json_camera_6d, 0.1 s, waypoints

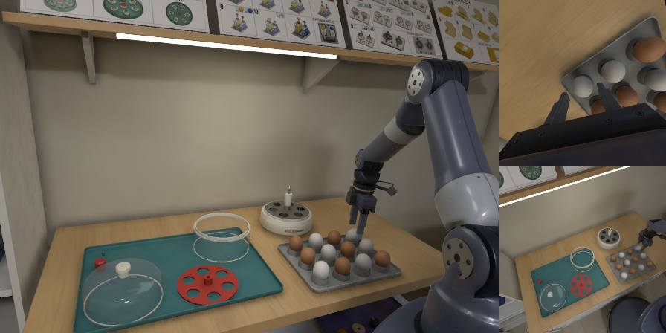R 351 194 1045, -8 95 30, 5 30 -95, 55. Base. Camera 540, 7 -95 -29
{"arm": {"position": [0.351, 0.194, 1.045], "rotation": [0.996, 0.062, 0.070, 0.048, 0.301, -0.952], "gripper": 0.055}, "base": [0.000, 0.000, 0.000]}

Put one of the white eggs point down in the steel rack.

{"arm": {"position": [0.350, 0.207, 1.050], "rotation": [0.997, 0.049, 0.064, 0.047, 0.300, -0.953], "gripper": 0.055}, "base": [0.000, -0.001, 0.000]}
